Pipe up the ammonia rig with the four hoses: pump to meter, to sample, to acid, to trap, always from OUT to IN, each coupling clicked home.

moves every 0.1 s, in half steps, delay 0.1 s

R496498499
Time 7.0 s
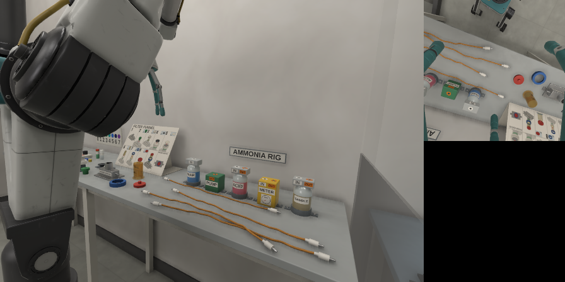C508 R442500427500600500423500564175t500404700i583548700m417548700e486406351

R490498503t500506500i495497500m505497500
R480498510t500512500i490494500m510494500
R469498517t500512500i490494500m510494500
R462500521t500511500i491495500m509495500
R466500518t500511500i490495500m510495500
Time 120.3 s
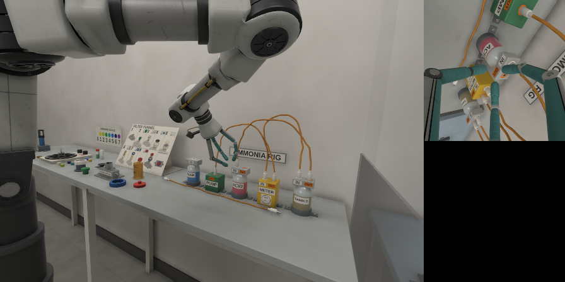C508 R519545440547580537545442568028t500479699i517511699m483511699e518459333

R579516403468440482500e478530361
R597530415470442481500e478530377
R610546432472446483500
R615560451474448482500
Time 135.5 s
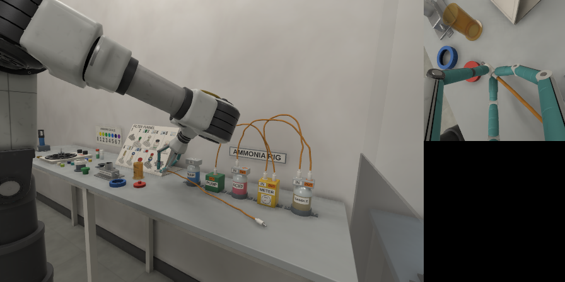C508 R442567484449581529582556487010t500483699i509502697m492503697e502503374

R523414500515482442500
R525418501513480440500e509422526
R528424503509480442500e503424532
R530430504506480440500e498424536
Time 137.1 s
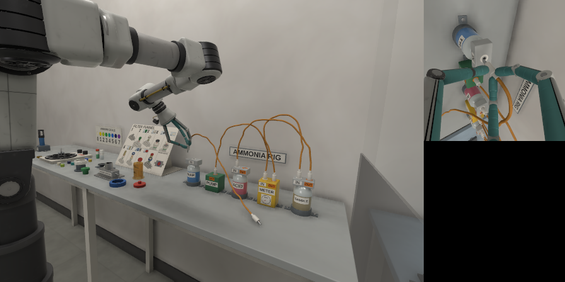C508 R474537487559576527565435540010t500483699i508503697m491502697e491462400

R521524507489494474500
R520528505
R516520504
hold
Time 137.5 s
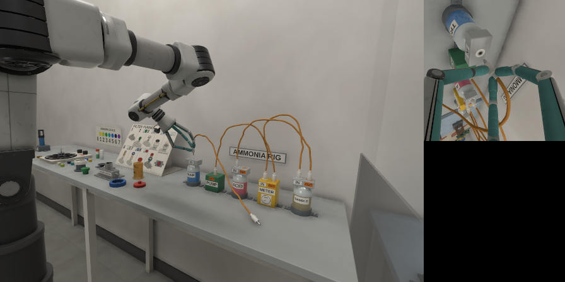C508 R479541488569568524553429546010t500483699i508503697m491502697e486464405

hold
hold
hold
hold
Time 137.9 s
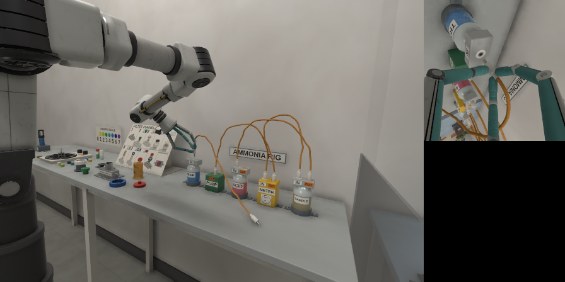C508 R480542488569568524554429546010t500483699i508503697m491502697e486465405

hold
R496500499501500504500
R498502501502500508500
R498506501501500512500
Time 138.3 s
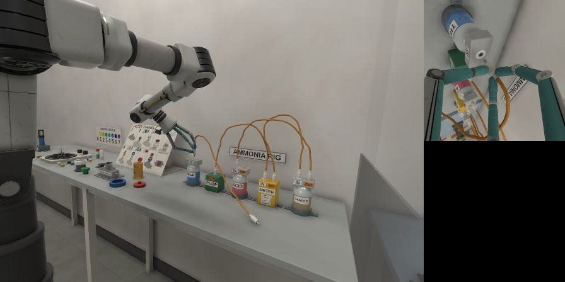C508 R479542488568569524555430546010t500483699i508503697m491502697e487465404

R500506500501500512500e513500488
R498506499
R498504499
R496506499
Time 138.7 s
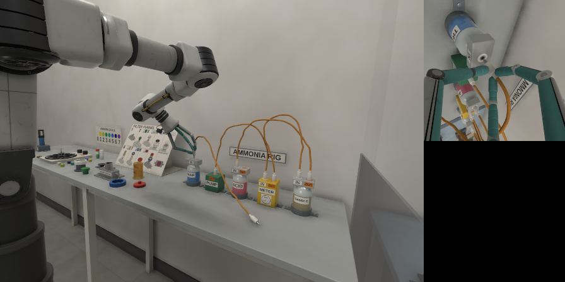C508 R480543488564573525559433545010t500483699i508503697m491502697e489465403

hold
R498504501
R500504500
R499508498
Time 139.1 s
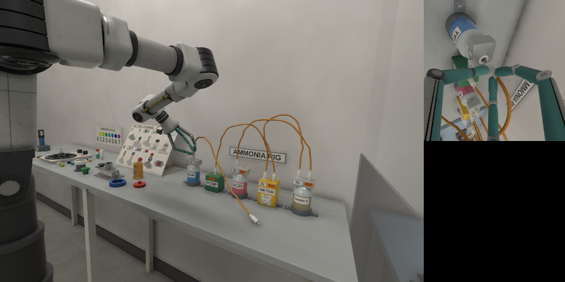C508 R479545489564573525559433545010t500483699i508503697m491502697e489465403

R498508499
R496506499
hold
hold
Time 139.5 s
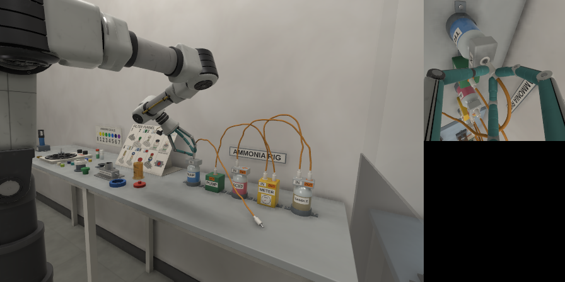C508 R480546488564573525559433545010t500483699i508504697m491502697e489466403

hold
R496508499
R493516498
R491524496
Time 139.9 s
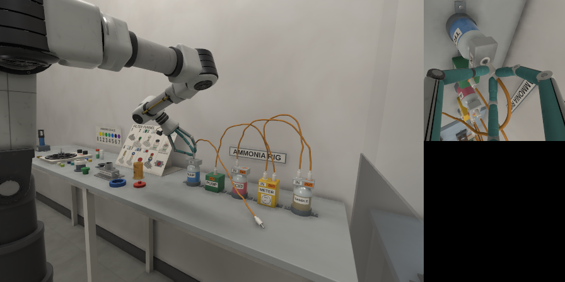C508 R479546488564573525559433545011t500484699i507505697m491503697e489467403

R491528496t500499501
R491528498m512496496
R491532496i492493497
R491534496499500502500i493490497m512491495e498514501
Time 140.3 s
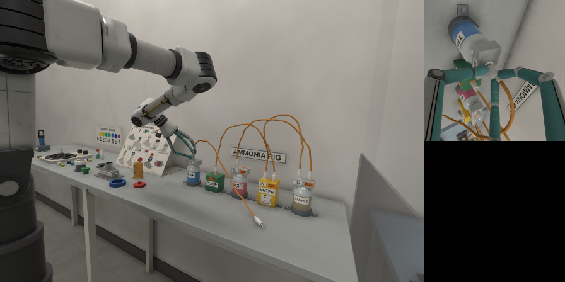C508 R479549488565572525558432545015t500483700i507509696m490507697e488469403

R493538496i492491497m513493496e497514503
R493532498
R491534496
Rt500497500m511492496
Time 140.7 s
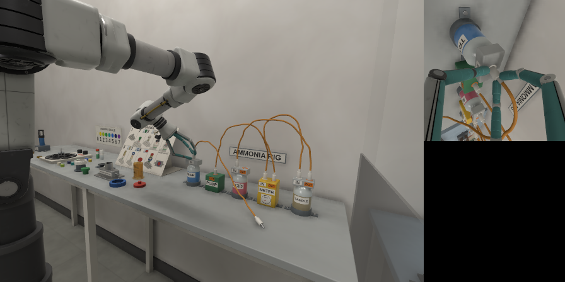C508 R478551488565572526558431544017t500485699i506513696m489512698e487469404

R495530497t500494501
Rt500490502m512490496
Rt500487503
Rt500483503
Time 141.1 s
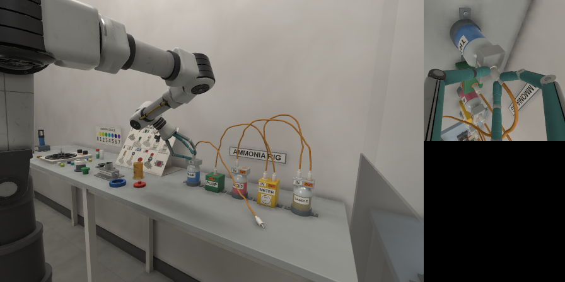C508 R478551488565571526558431544019t500486698i505515696m488513698e487470404

Rt500480504
R497528497t500490503i494490498m511492497
R499516498t500496501i498496499m505497499
R504500501t500501500i500501500m500501500
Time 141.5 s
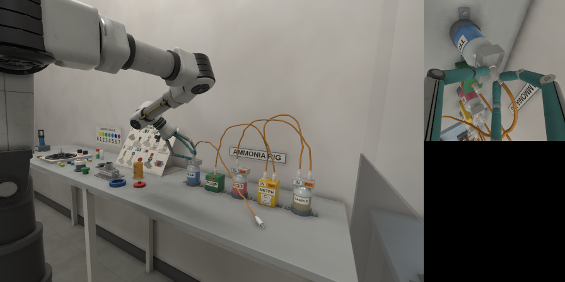C508 R478551488565571526558431544019t500485698i505514696m488512698e487470404

R507490502t500499500i501500500m499501500
R506486500t500498500i502500500m498501500
R493484496t500498500m499501500
R476484488t500497501i503500501m499499501
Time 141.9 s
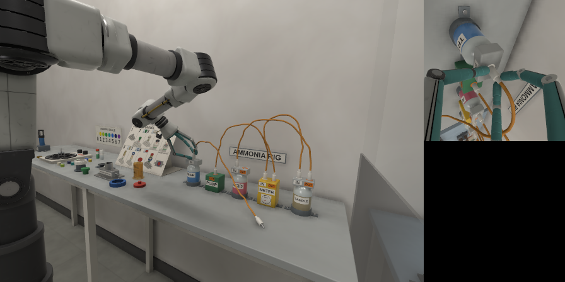C508 R479550488564573525559433545022t500484698i506515696m486514698e488469403

R459486480t500497501i507498502m499498501
R449484473i507497502m498497501e493492506
R452482463488496501500t500498500i507497502m498498501e492482508
R465478458472490504500i505498501
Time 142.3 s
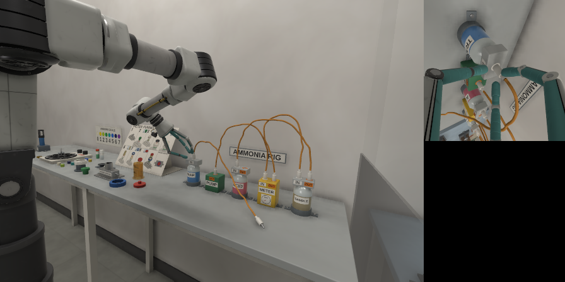C508 R473548485563573525559433545025t500481699i513512698m484512699e488468404

R490480451454482507500t500499500m499499500
R511482443443476510500m499499500
R536486434437472513500
R554488425436470518500i501500500
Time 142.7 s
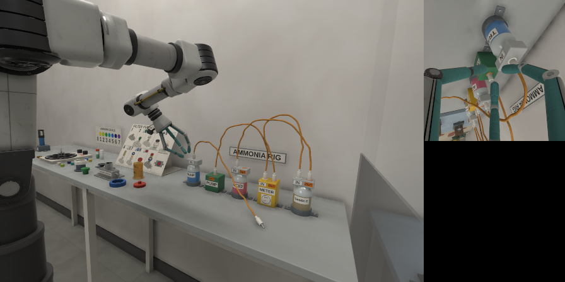C508 R471545475558580511555450567028t500480699i517511699m483510699e488463403

R572494416439470521500e550472442
R583498410444470522500e557476430
R593504408450472522500e556482426
R597508409455472523500
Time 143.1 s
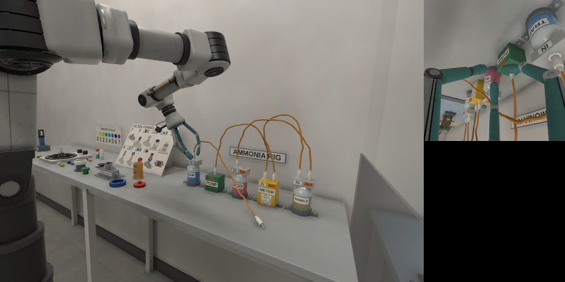C508 R483545460548587492544484588028t500480699i518511699m483510699e497458394

R601516408459474524500
R603520409461476523500
R603524409463476523500
R604526411465478522500e534510435
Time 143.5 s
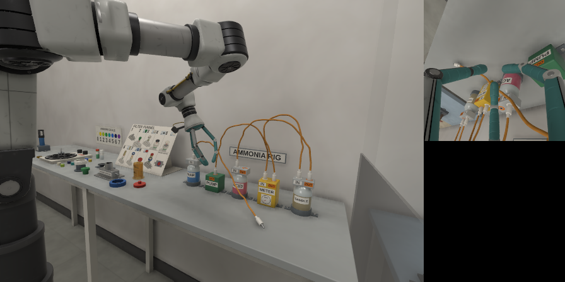C508 R503549441537590475528515595028t500480699i518511699m483510699e508458377

R603532413467478524500e530510436
R603534415470478525500e524514446
R603542415470476527500e522526450
R601546416469476529500e516528462
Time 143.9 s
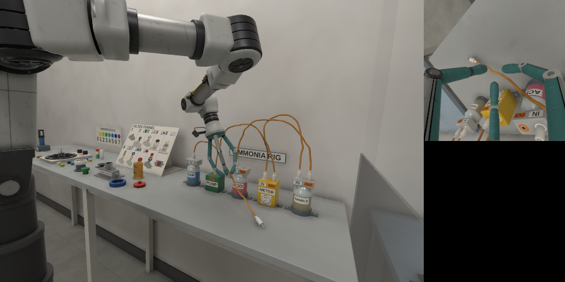C508 R518554427528589464514534593028t500480699i518511699m483510699e512459368

R598556419470476533500
R593564422470476535500
R575568435474478532500
R556564449480482524500
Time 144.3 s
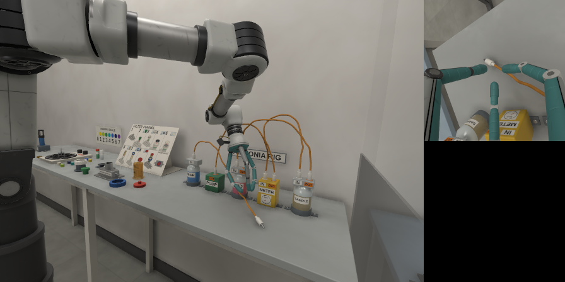C508 R536566411515585450490552585028t500480699i518511699m483510699e514467363

R535554468487488514500
R517546481
R505530488
hold
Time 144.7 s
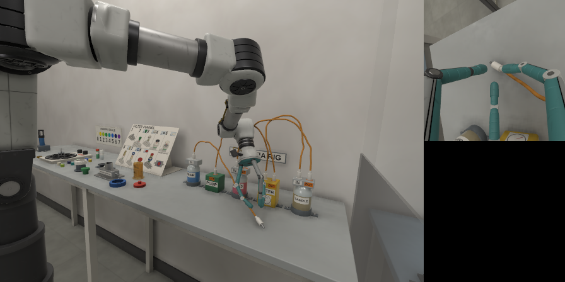C508 R541574406512583445482556581028t500480699i518511699m483510699e513472364

R498502499
hold
R498496501500500500500
hold
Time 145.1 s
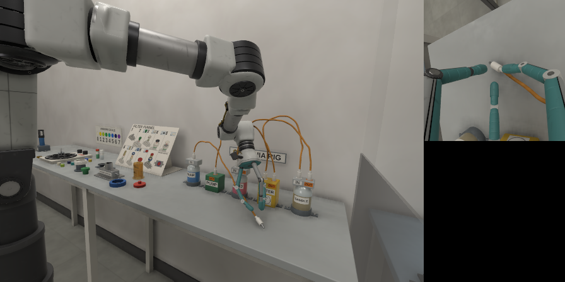C508 R541575406512583446482556581028t500480699i518511699m483510699e513474364

hold
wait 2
R503484503496506499500
R511466509494514500500
R523444516489520499500e480492549
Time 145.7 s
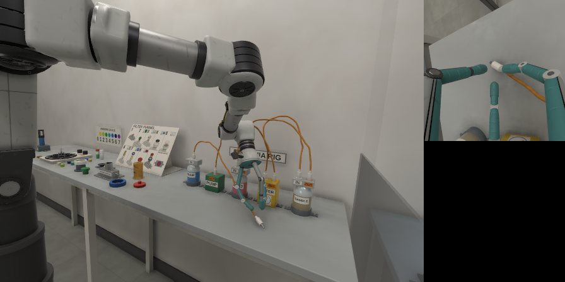C508 R542573406511582444485557581028t500480699i518511699m483510699e512473366

R533432522489520499500e476492556
R535434521489518499500e472496564
R533446520491516498500
R528462517493512498500
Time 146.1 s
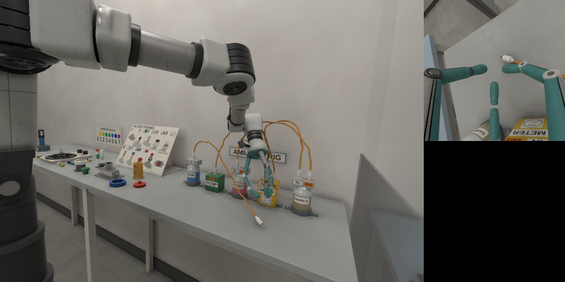C508 R547563409504579439493562579028t500480699i518511699m483510699e510472373

R522476513493508498500
R512486507
R505492503498502499500
hold
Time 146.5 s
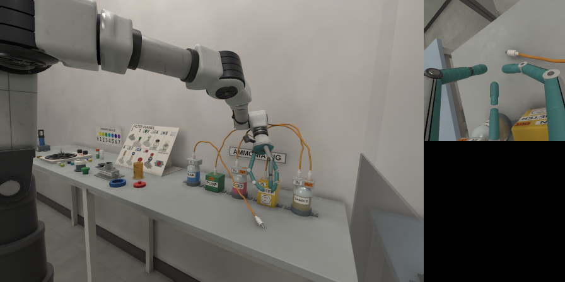C508 R551560411502577436497564577028t500480699i518511699m483510699e505474381

hold
hold
R493496496504490501500
R486496494511480503500
R473496487518468505500
